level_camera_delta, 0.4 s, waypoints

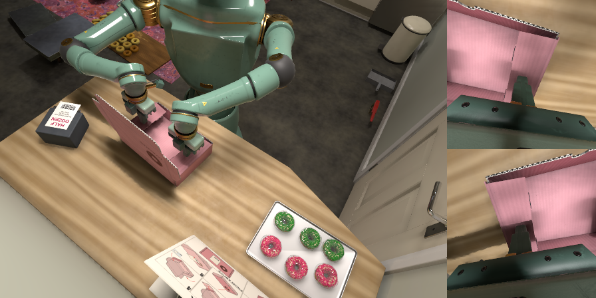R -223 799 600, 0 100 0, 78 0 -62, 0. L -58 800 471, -1 100 0, 79 1 -61, 0. Base. Camera 873, 7 85 52, 100 -8 0

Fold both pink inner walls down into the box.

R502512499501500500500 L499513500500500500500 B500500500
